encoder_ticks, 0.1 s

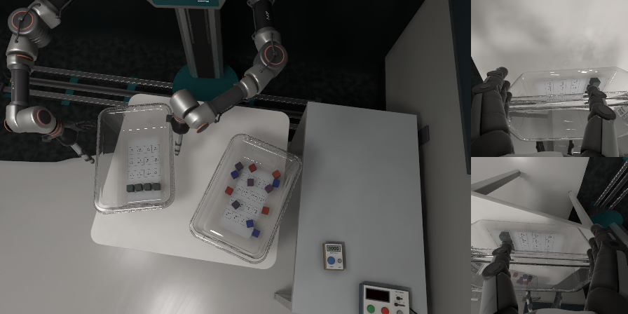R joints 83 43 -95 51 -69 81 -12, 670 -345 886, -5 31 -95, -96 -28 -4, 126, tips 0 -74 145, 23 73 147, 0 73 147, -23 74 147. L joints 76 15 -77 67 -99 82 49, 621 -2 890, 3 -23 -97, 100 0 3, 126, tips 0 75 145, 23 -74 147, 0 -73 146, -23 -74 147. Torso joints 664. Base. Camera 1111 237 2010, -34 -1 -94, -4 100 0
2997,2538,967,2629,1259,2966,1912,126,0,-74,145,23,73,147,0,73,147,-23,74,147,2912,2218,1171,2810,925,2976,2609,126,0,75,145,23,-74,147,0,-73,146,-23,-74,147,664,0,0,2048

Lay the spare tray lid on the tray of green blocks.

3040,2555,945,2692,1202,2968,1966,126,0,-76,145,23,74,146,0,74,147,-23,74,147,2935,2210,1161,2820,925,3013,2630,126,0,75,145,23,-74,147,0,-73,147,-23,-74,147,664,0,0,2048
